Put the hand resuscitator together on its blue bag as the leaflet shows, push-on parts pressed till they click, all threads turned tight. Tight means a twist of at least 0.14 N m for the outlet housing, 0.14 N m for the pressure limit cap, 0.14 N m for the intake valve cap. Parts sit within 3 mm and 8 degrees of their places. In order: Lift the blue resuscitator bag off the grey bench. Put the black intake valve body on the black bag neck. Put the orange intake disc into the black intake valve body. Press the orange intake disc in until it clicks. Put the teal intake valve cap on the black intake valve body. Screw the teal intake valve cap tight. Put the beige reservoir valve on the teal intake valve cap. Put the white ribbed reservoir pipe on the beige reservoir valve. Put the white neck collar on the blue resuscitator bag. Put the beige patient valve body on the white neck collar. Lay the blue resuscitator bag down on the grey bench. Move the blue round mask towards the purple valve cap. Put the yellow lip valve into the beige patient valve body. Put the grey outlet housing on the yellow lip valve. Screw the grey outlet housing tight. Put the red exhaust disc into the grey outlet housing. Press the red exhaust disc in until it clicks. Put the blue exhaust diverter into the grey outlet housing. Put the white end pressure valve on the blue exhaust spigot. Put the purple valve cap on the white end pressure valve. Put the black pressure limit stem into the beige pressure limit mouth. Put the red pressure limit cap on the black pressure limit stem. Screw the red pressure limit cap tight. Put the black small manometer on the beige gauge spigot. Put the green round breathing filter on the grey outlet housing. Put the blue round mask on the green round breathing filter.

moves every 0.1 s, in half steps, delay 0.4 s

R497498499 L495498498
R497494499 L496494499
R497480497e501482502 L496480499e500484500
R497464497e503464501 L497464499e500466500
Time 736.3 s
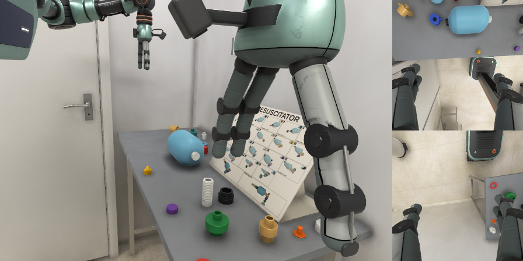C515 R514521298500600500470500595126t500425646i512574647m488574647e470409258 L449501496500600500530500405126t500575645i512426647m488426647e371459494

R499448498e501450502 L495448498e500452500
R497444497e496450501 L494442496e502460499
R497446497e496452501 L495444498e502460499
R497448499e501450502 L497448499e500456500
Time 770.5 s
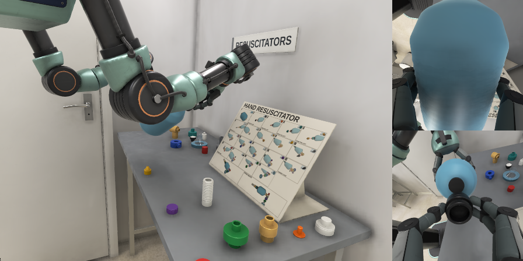C515 R495529452440557556578526557039t500473645i512528646m488529646e473515366 L467545480537582457569507572117t500567647i512433647m488432647e389516452

R488492513497500499500
R494496502
hold
hold
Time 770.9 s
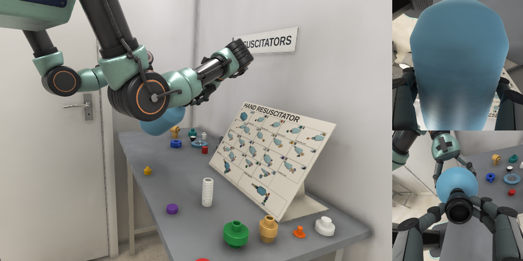C515 R491526457440558555578526557039t500473645i512528646m488529646e471514372 L467545480537582457569507572117t500567647i512433647m488432647e389516452

R499498498502500499500t500529489i500476493m500475492
R498500501t500539481i500468488m500467487
R496502501502500499500t500540479i500467487m500466486
R492504503t500540479i500466487m500465486
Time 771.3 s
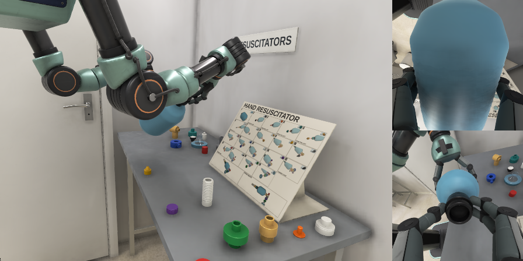C515 R490525459440559555578527557039t500473645i512528646m488529646e469514375 L467545480537582457569507572117t500567647i512433647m488432647e389516452

R492504503
R491504503
R491504503
R491504503
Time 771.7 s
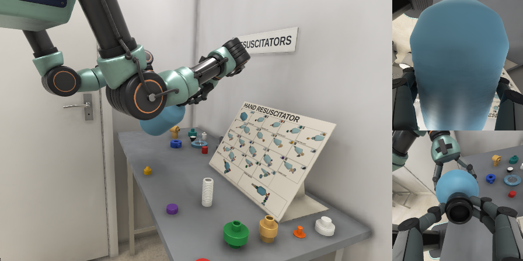C515 R490526459441558555578526557038t500473645i512528646m488529646e469514374 L467546480537582457569507572117t500567647i512433647m488432647e389516452

R491506505
R491506505
R491504505
R491504503
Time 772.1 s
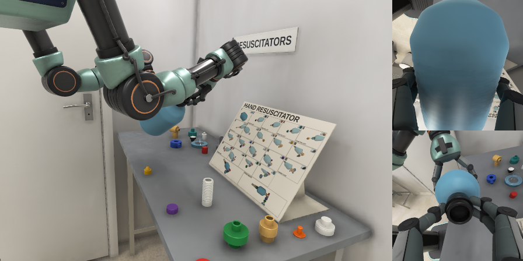C515 R488527460441558555578526557038t500473644i512528646m488529646e467514375 L467546480537582457569507572117t500567646i512433647m488433647e389516452

R491504503
R491504505
R491506505 Lt500455501i500547501m500544502
R489506506
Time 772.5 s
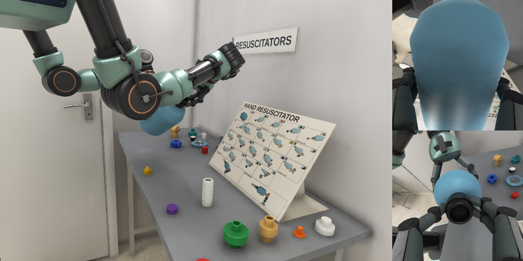C515 R487528462441558555578526557038t500473644i512528646m488529646e466514376 L467546480537582457569507572117t500567646i512433647m488433647e389516452

R487508507
R484508510
R484510510
R482510510 Lt500449500i500540502m500541502
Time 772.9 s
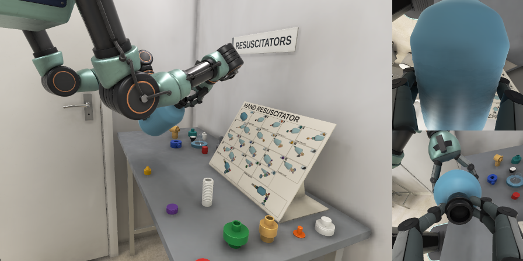C515 R486529462441559555578525557038t500474644i512528646m488529646e465515377 L467546481537583457569507572117t500567646i512433647m488433647e389516453

R481512511
R481512513501500502500
R481512513
hold
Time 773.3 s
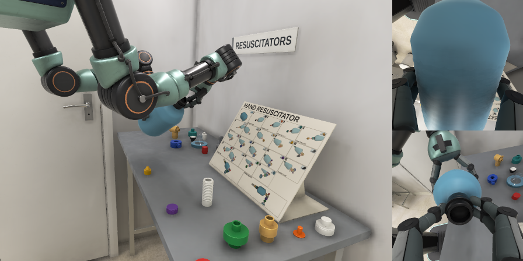C515 R486530463441559555578525557038t500474644i512528646m488529646e464515377 L466547481536583457569507572117t500568646i512434647m488433647e388516453

R482510510t500539479i500467487m500466487
hold
hold
R498496494
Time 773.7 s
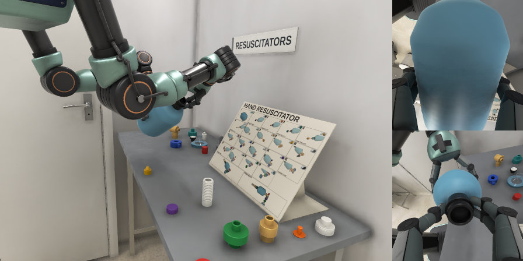C515 R485531464441559556578525557037t500474644i512528646m488529646e463514378 L465547482536583457568508573117t500567646i512433647m488433647e387516453

R513482483
R515482482
R510486486
hold
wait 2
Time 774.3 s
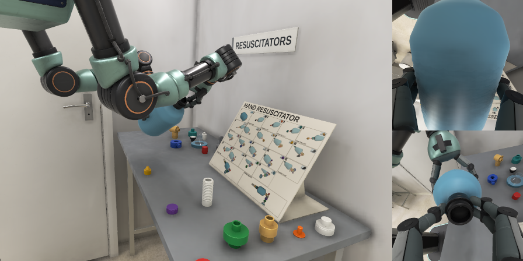C515 R486529462441558556578526556038t500474644i512528646m488529646e464515377 L466546481537582457569507572117t500567646i512433647m488433647e388516453

R499498498t500522492i500482495m500482495
R498500501t500501500i500499500m500499500
R497500499t500499500i500501500m500501500
R497498499t500498500i500502500m500503500
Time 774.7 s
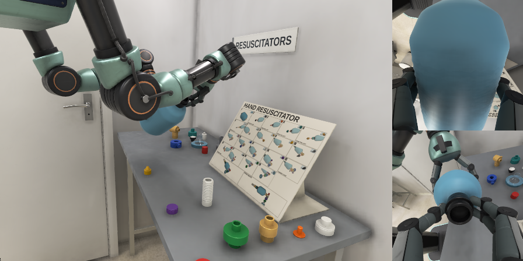C515 R487528461441558556578526557038t500474644i512528646m488529646e465515376 L468545480537582457569507572117t500567646i512433647m488433647e389516452

Rt500498499i500503500m500503500
R499496496t500492500i500507500m500507500
R504494492t500491500i500507500
R509490488t500493501m500504500
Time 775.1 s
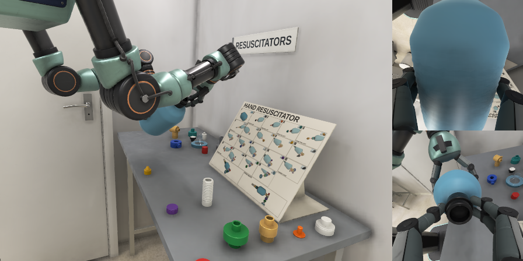C515 R487528462441558556578526557042t500471645i512530646m488531646e465515376 L467545480537582457569507572117t500567646i512433647m488433647e389516452

R514484485t500497501
R517480481
R520478478
R520480478
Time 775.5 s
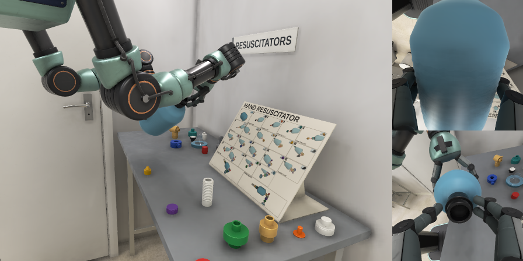C515 R487528461441558556578526557056t500463644i512536646m488537646e466515376 L467546480537582457569507572117t500567646i512433647m488433647e389516452

R512486485
hold
hold
hold
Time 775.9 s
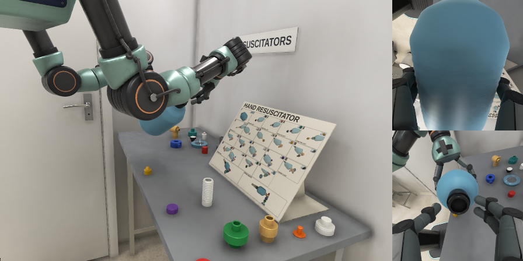C515 R491524458441558555578526557059t500461645i512538646m488537646e470514373 L467546480537582457569507572117t500567646i512433647m488433647e389516452

hold
R518518490494504496500t500504500i500496500m500496500
R541542477487508492500t500512500i500488500m500488500
R563566461477512489500t500512500
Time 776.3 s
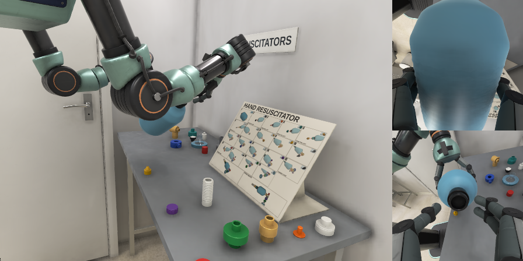C515 R493523456440558555578526557059t500462645i512538646m488537646e472514372 L467545480537582457569507572117t500567646i512433647m488433647e389516452

R572574451472512487500t500511500i500489500m500489500
R581578440471514483500t500505499i500497500m500496500
R579574436471512483500t500518494i500486497m500486496
R578570428471512483500t500503500i500499500m500498500
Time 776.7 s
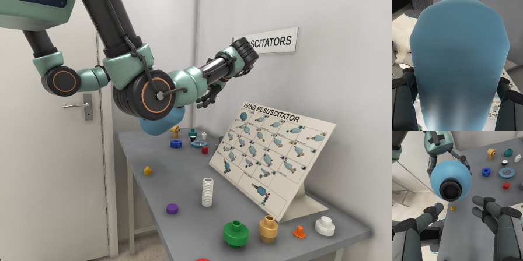C515 R498529454444563554581526553046t500468646i512531646m488531646e474514370 L467545480537582457569507572117t500567646i512433647m488433647e389516452

R579564423471512483500t500515495i500488497m500488497
R578558420471512483500t500493503i500503502m500504502
R576552416471510483500
R576550408471510483500
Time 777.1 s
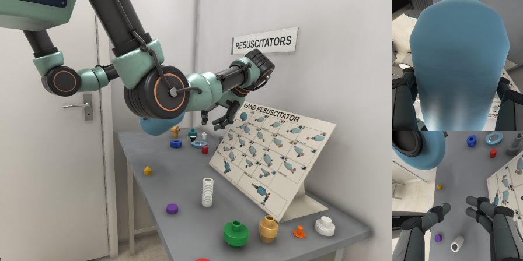C515 R515546442457579543588527539020t500483643i512520645m488519645e480513365 L467545480537582457569507572117t500567646i512433647m488433647e389516452

R573544406471510485500
R570538403471510485500i500501500
R569530400471508485500
R567524394471508485500
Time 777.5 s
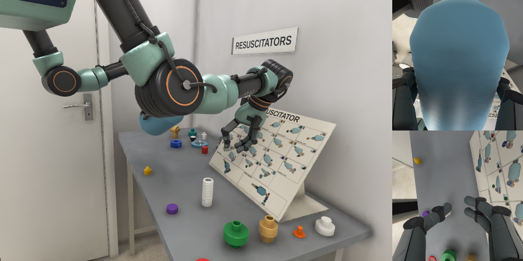C515 R532558425469591529593523527024t500479645i512520646m488520646e487510359 L467545480537582457569507572117t500567646i512433647m488433647e389516452

R565520390470508487500
R563516389470508487500
R559510390472508487500
R555506392472506487500
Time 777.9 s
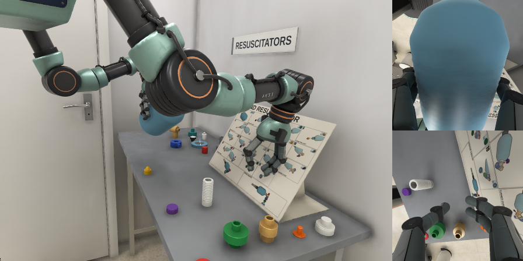C515 R547566404480597511597518517027t500477646i512522647m488522647e492507353 L467545480537582457569507572117t500567646i512433647m488433647e389516452

R547504399477500489500
R535510430487486492500
R520522467500470494500
R504538518516452497500
